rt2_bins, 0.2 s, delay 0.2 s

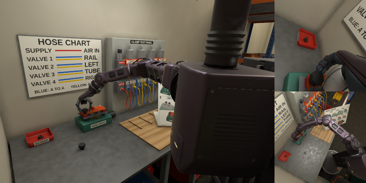R 529 -467 123, -1 2 -100, 99 16 0, 38, tips 12 14 104, 20 64 105, 5 65 106, -8 33 55, -18 33 50. Base. Camera 203 325 497, 4 -95 -30, -100 -5 4

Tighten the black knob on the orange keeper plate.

0 129 129 128 129 126 149 136 128 128 128 128 128 128 128 128 128 128 128 128 128 128 128 128 128 128
